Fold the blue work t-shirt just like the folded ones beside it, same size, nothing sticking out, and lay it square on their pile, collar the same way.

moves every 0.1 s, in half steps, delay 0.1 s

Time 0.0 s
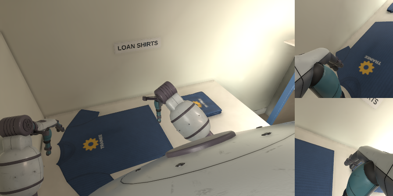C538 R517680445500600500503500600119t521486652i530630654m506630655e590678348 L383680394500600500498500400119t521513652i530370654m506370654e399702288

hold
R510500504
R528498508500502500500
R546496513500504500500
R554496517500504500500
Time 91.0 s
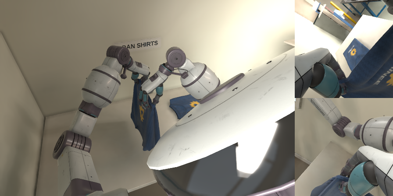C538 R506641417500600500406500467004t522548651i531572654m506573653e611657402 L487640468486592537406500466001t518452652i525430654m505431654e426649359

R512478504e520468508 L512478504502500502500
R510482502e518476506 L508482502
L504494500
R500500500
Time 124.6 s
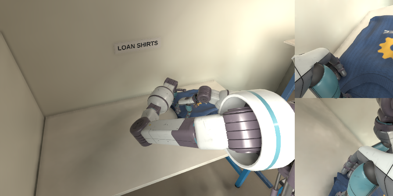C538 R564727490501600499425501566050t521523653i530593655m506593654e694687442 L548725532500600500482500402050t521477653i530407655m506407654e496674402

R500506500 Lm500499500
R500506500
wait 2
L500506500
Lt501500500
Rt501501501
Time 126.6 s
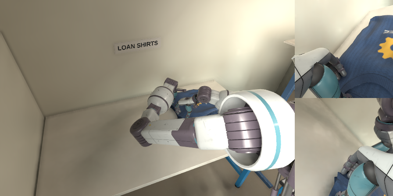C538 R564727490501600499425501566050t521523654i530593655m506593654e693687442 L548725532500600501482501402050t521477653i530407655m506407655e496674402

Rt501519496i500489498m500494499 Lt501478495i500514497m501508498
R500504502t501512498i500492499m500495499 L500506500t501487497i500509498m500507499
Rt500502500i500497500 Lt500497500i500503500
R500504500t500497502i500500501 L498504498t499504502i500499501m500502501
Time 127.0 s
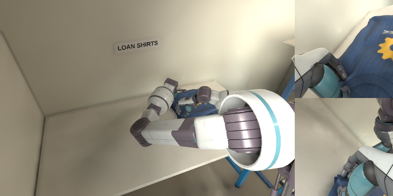C538 R564727491501600499425501566026t522539651i530584653m506588653e694687442 L548726532500600500482500402020t523458650i530420652m506414653e496674401

R500506500t500496502m500499501 L498506498t499506502i500498501
Rt500496501m500499501 Li500498501
Rm500498501 Lt499504501
Li500498501m500501501
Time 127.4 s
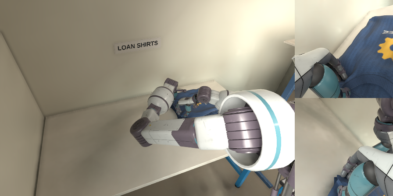C538 R564727491500600500425501566026t522538652i530583654m506587654e693687442 L548726532500600501482501402025t522462652i530419653m506415653e496674401

R502508500t500496501 Lt499503501
R502508500500500500500i500501500 Lt499504501i500498501m500500501
Rt500495501i500502501 Li500498501
R500506502t500492501i500504501m500502500 L500508496t500506501i500495501m500497501
Lt500506501
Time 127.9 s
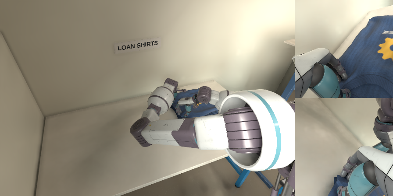C538 R564727491500600500425500566027t522537652i530583654m506586654e694687442 L548726532500600501482501402029t522466653i530417654m506415654e496674401

Rt499491501i500505500 Lt500507500i500495500
Rt499492501m500502500 L500508498t500506501i500496500m500498501
Rt500492501i501505500
Rt500494502 L500506500
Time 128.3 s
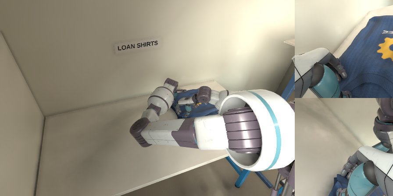C538 R564727491500600500425500566036t521531652i530587654m506588654e693687442 L548726531500600501482501402038t521471653i530413654m506413654e496674401

R502506502t500498501 Lt500499500i500500501m500499500
R502506504t501509498i500493499m500497499 L500506498t500491498i500505499m500503499
Rt502521495i499486497m500493498 Lt501484497i500510498m500505499
R500506502t502528491i499481495m500490497 Lt501483496i500511497m500506499
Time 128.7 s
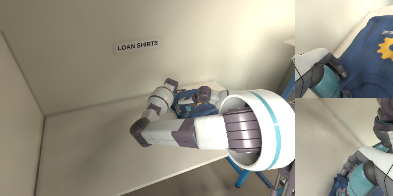C538 R564727491500600499425501566033t522533652i530586654m506587654e693687442 L548726531500600500482500402033t521468653i530414654m506414654e496674401

Rt503529490i499481495m500489497 Lt502479494i500514496m500508498
R498502502t501517494i500488497 L500506498t501483495i500511497m500507498
R500502502t500507499m500495500 L502506496t501486496i500510498m500507499
R500504502t500501501i500496500 L502504496t500494499i500505499
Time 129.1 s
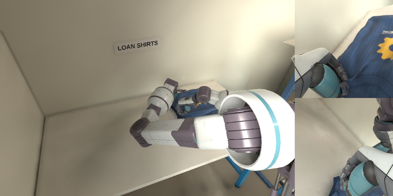C538 R564728492500600500425501566000t524558645i529571651m506575651e693687442 L548726531500600500482500402003t523447648i530427651m506422652e496674401

R500506502t499496503i500498501m500499502 Lt500500501i500503500m500502501
R500508502t499493504i500499501 L500506498t499503502i500502501
Rt499492504i500501501 Lt499505502i500500501
R500510500t499493503i500502501m500500501 L500508500t499506502m500500501
Rt499493503i500503502 L500510500t499505502i500499501
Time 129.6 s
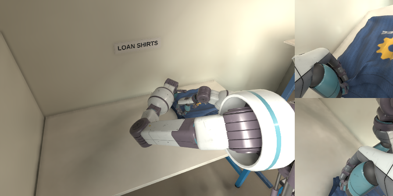C538 R564728492500600500425500566000t522553649i530570652m506574652e693687442 L549726531500600501482501402005t522451650i530427653m506425653e496674401

R502508500t499492503i500504502m500501502 Lt500505502i500498501
Rt499492503i500505502m500502502 L500508498t500504501i500497501m500499501
R500508502t499492502 Lt500504501i500497501
R500508504t499489502i500506501m500504501 L500508498t500506501i500496501m500498501
R500508504t499490502i500506502 L502506496t500506501i500496501m500498501
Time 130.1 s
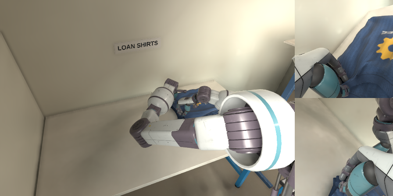C538 R564728492500600500425500566004t522548651i530571653m506574654e693687442 L549726531500600501482501402010t522456652i530427653m506424653e496675400

R500506504t500489502i500507502m500505501 Lt500506501i500495501m500498501
Rt500492502i500505502m500502501 Lt500503501i500496501
R500506502t500493502m500501501 Lt500501501
R500506502 Lt501492498i500504499m500502499
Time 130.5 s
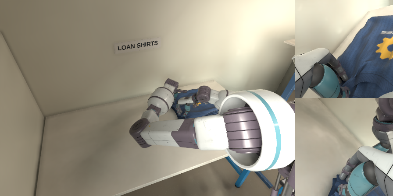C538 R564727492500600500425500566015t522541653i530575654m506577654e693687442 L549726530500600501482501402017t522460653i530423654m506423654e495675400

Ri501504501 L500506498t501484495i500510497m500505498
R500506502t499497501i501502501 Lt502480493i500513496m500506498
Rt500501500i500499500m500499500 L500504500t503475490i500517494m500508497
R500506502t500509498i500494499m500497499 L500504500t503477490i499516494m501508498
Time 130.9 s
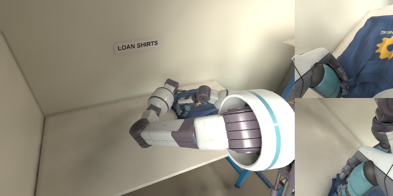C538 R564727493500600500425500566016t522539654i530576655m506577655e693687443 L549726530500600500482500402001t522449650i530429652m506427652e495675400

R500506502t501521493i499487495m500493497 L500504498t503475489i499517493m501508497
R500506504t503531488i499480492m500489495 Lt503474488i499519492m501508497
Rt503526489i499484493 L500506498m500508497
Rt502520492i500487495m501494498 Lt503476489i500519493
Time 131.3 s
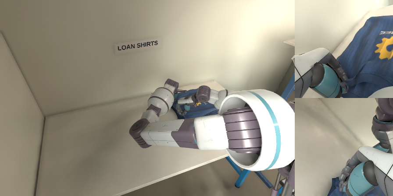C538 R564728493500600500425501566000t522552650i529568653m506570652e693687442 L549726530500600500482500402000t522448650i529428653m507429652e495675400

R498504500t502518493 Lt503479491i500517494m500507498
R498506500t502513495i500490496 Lt503481492i500516494m500506498
R500506500t501509496i499492497m500497499 Lt502483494i500514495m500505498
R500506500t501505498i499494498m500498500 L498508500t502486495i501512496m500504498
Rt501502500i500497500m500500501 Lt501489496i501511497m500503499
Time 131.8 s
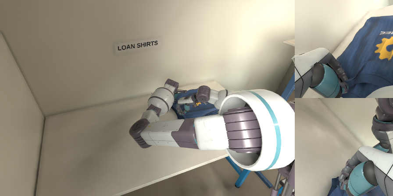C538 R564728493500600500425500566000t522555650i530567652m506569652e692687442 L549726529500600501482501402000t522448650i529428653m506430653e495675400

Rt501499501i500498500m500501501 Lt501492497i501509497
R500508502t501507498i500494498m500498499 L500508500t502483493i500514495m500505498
Rt502511496i500492497m500497499 Lt502480492i499516494m501506498
R498506502t503521491i499486494m500493497 L500506498t503473487i499521491m501509496
R498506504t505527487i499482492m500491496 L500506496t503471486i499522491
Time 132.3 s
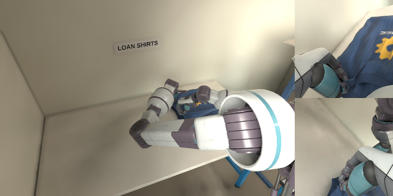C538 R564728493500600500425500566000t521553651i530566653m506568653e692687442 L549726529500600501482501402000t522449651i530429654m506430653e495675400

Rt505528486i499481491 Lm500509496
Rm501491496 Lm500509496
Rt505528486 Lt504470486i499523490m500510496
Ri499481491
Rt505528486 Li500524490
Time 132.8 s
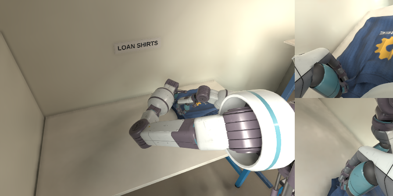C538 R563728493500600500425500566000t521554650i530565652m506568653e692687443 L549726529500600501482501402000t522448651i529428654m506431653e495675399

hold
Lm501510495
Rt506529486m501491496 Lt502469485
hold
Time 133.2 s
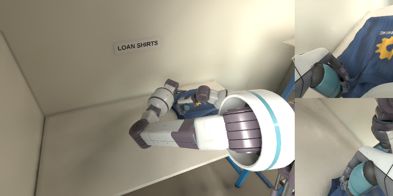C538 R563728493500600500424500566000t520554650i526566653m506568653e692687443 L549726529500600501482501402000t526449651i536430654m506431653e495675399

L502508500m501510495
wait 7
R496498500 L498500498
R492490498 L492492496
R488482498500498500500 L488484496
R486478496 L484478496500502500500
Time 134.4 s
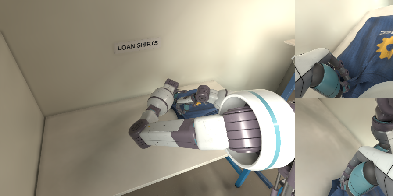C538 R562726493500600500424500566000t520554650i526566653m506568653e692687443 L548725528500600500482500402000t526449651i536430654m506431653e494675399

R482482492 L484484494
R480490490 L482492492
R480496490 L478496490498500500500
R478498490 L474498490
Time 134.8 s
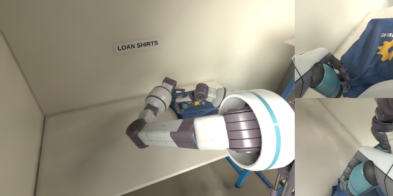C538 R559723492500600500424500565000t520554650i526566653m506568653e688686444 L544721527500600500481500402000t526449651i536430654m506431653e492672397

R474500488 L474500490
R472500488 L472500488
R470500488 L470498486
R468500486 L468500486
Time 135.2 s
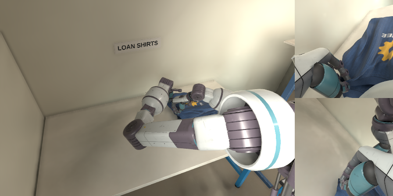C538 R553722490500600500424500565000t520554650i526566653m506568653e683686444 L538721525500600500481500402000t526448651i536430654m506431653e488671395

R466500487 L466500487
R464498487 L464502487
R464498487 L464502487
R466502487e470498502 L466502487
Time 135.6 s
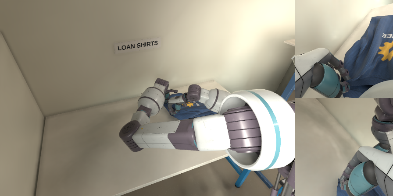C538 R545722487500600500424500565000t520554650i526566653m506568653e677686444 L531720522500600500481500402000t526448651i536430654m506431653e484669390

R466502485e470496502 L466500487
R466500487 L466500487
R464498487 L466500487
R468500486 L466502487
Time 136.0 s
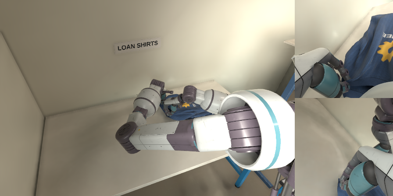C538 R538722484500600499424501565000t520554650i526566653m506568653e670686444 L524720519500600500481500402000t526448651i536430654m506431653e481667386

R470500486 L470502488
R472500488 L472500488
R474500490 L476500490
R478500492 L480500492
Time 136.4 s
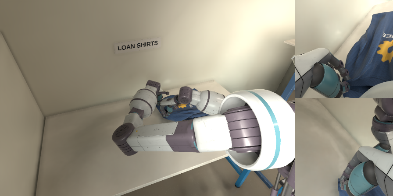C538 R531722481500600499424501565000t520554650i526566653m506568653e664686443 L517720517500600500481500402000t526448651i536430654m506431653e478665382

R488500496 L486502496
R496500498
L500500500
hold
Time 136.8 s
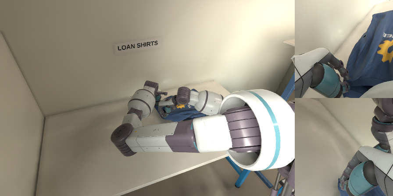C538 R529722480500600500424501565000t520554650i526566653m506568653e661686443 L515720516500600500481500402000t526448651i536430654m506431653e477664381

hold
hold
hold
R490506496 L490506496
R480510492 L482510492
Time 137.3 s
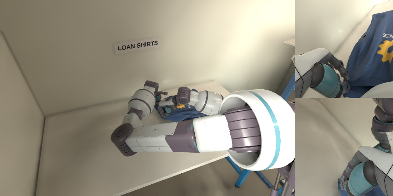C538 R529722480500600500424500565000t520554650i526566653m506568653e661686443 L515720516500600500481500402000t526448651i536430654m506431653e477664381

R472512488 L474512488
R470512486502500500500e476498496 L468512486e488488484
R466514485e476486508 L464514487e486486482
R464514485e474474518 L462514485
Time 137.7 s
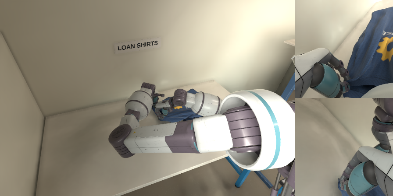C538 R524724478500600500424500565000t520554650i526566653m506568653e656686442 L510723514500600500481500402000t526448651i536430654m506431653e475663378

R460514485e472468522 L460516485
R456514483e468466520 L458516483
R454512481e462464517 L454514483
R454512481e460464515 L452512481
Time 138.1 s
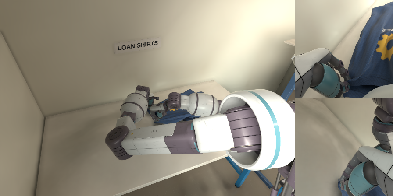C538 R514728475500600500424500565000t520554650i526566653m506568653e650680446 L500726510500600500481500402000t526448651i536430654m506431653e472661374

R452510479e456464515 L450510481
R452510479e454464511 L450510481
R450506481e452460509 L452508481
R450506481e452462505 L452508479
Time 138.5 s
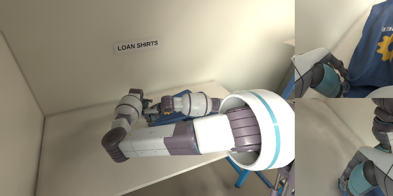C538 R503730470500600500424500565000t520554650i526566653m506568653e640672449 L489728506500600500481500402000t526448651i536430654m506431653e469658370

R454508481e452478495 L452510479
R454506481e456492485 L454508483
R456504483e458496479 L456504485
R460504483e460496479 L460504485
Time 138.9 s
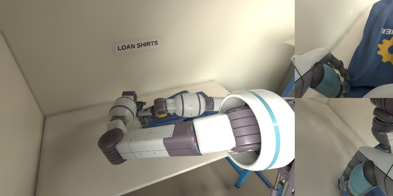C538 R493731466500600500424500565000t520554650i526566653m506568653e630666448 L479730502500600500481500402000t526448651i536430654m506431653e467655366

R464502485e464496481 L464504485
R466502485e466498481 L466504485
R470502488e472496482 L470502488
R476500490e476496486 L474500490
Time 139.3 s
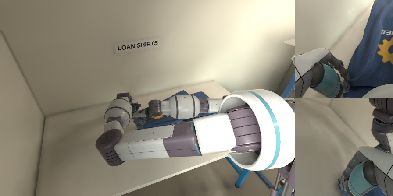C538 R485732463500600500424500565000t520554650i526566653m506568653e621665443 L471731498500600500481500402000t526448651i536430654m506431653e466653363

R486500494e486498492 L486500494
hold
hold
hold
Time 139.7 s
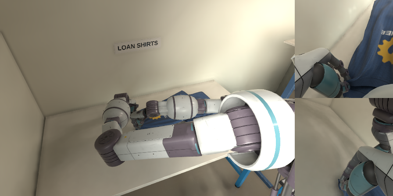C538 R482732462500600500424500565000t520554650i526566653m506568653e618665441 L468730497500600500481500402000t526448651i536430654m506431653e465653362

hold
hold
hold
B500502500
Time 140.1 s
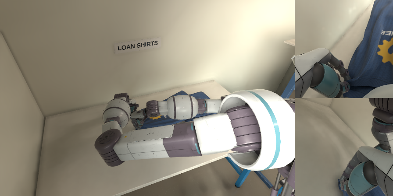C538 R483732462500600500424500565000t520554650i526566653m506568653e618665441 L468730498500600500481500402000t526448651i536430654m506431653e465653362

B499505500
B497510500
R498502498 B495515500
B494520500
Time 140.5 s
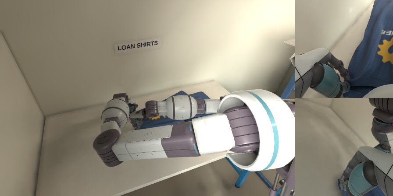C538 R480732461500600500424500565000t520554650i526566653m506568653e616665441 L466730497500600500481500402000t526448651i536430654m506431653e463653361

B493524500
B492527500
B492530499
B491533499
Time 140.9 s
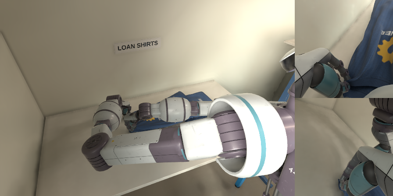C538 R470732456500600500424500565000t520554650i526566653m506568653e607665436 L456730492500600500481500402000t526448651i536430654m506431653e454652357

B490535500
B489536500
B489537500
B489538500
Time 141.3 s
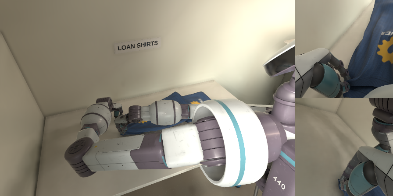C538 R455732450500600500424500565000t520554650i526566653m506568653e593665430 L441731486500600500481500402000t526448651i536430654m506431653e440653351

B490537500
B490536499
B490534499
B491532500
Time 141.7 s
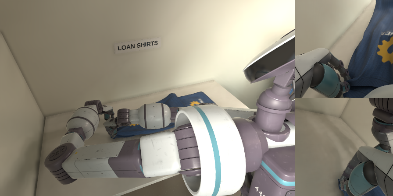C538 R440732444500600500424500565000t520554650i526566653m506568653e577665423 L426731479500600500481500402000t526448651i536430654m506431653e424653344

B492529500
B493526500
B493522500
B495517500
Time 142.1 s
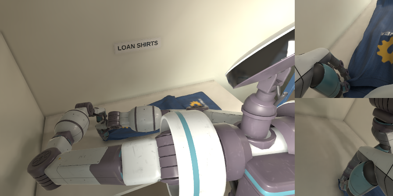C538 R429732438500600501424500565000t520554650i526566653m506568653e565665418 L415731474500600500481500402000t526448651i536430654m506431653e412652339

B496513499
B498508500
B499504500
hold
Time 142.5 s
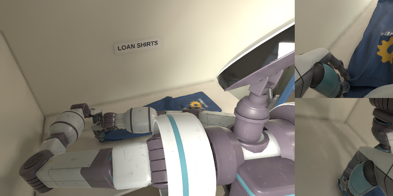C538 R424732436500600501424500565000t520554650i526566653m506568653e560665415 L410731472500600500481500402000t526448651i536430654m506431653e406653336

B500501500
B499502500
B499503500
B499504500
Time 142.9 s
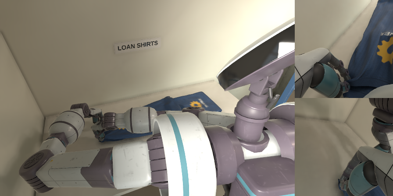C538 R424732436500600500424500565000t520554650i526566653m506568653e559665415 L410730472500600500481500402000t526448651i536430654m506431653e406653336

B499505500
B498506500
B498506500
B498507500
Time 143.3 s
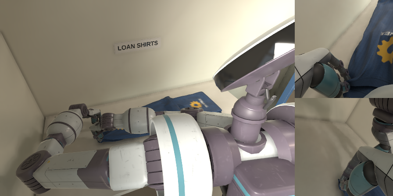C538 R422732435500600500424500565000t520554650i526566653m506568653e557665414 L408731471500600500481500402000t526448651i536430654m506431653e404653335

B498508500
B497508500
B497509500
B497509500
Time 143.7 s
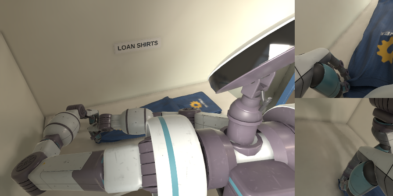C538 R418732434500600500424500565000t520554650i526566653m506568653e554665413 L404731469500600500481500402000t526448651i536430654m506431653e401652334

B498510500
B498510500
B497510499
B497510499
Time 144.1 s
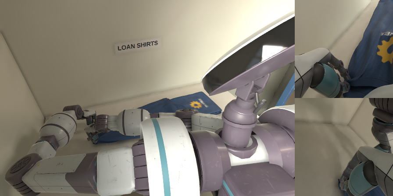C538 R414732432500600500424500565000t520554650i526566653m506568653e550665411 L400730468500600500481500402000t526448651i536430654m506431653e397652332

B497511500
B497511501
B497510500
B497510500
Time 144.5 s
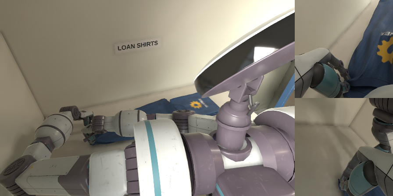C538 R410732430500600500424500565000t520554650i526566653m506568653e546665409 L396730466500600500481500402000t526448651i536430654m506431653e392652330

B497510500
B497510500
B497509500
B498508500
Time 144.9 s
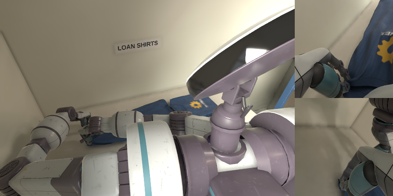C538 R406732429500600500424500565000t520554650i526566653m506568653e542665408 L392730464500600500481500402000t526448651i536430654m506431653e388653329

B498508500
B498508500
B498507500
B498506500
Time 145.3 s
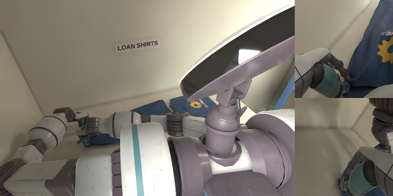C538 R403732427500600500424500565000t520554650i526566653m506568653e538665406 L389730463500600500481500402000t526448651i536430654m506431653e385653327

B498506500
B498505499
B499504499
B499503500
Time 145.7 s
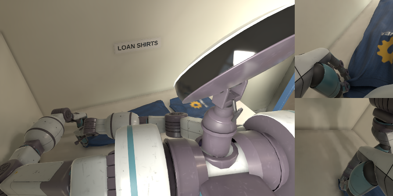C538 R401732426500600501424500565000t520554650i526566653m506568653e536665405 L387730462500600500480500402000t526448651i536430654m506431653e383653326

hold
hold
hold
hold
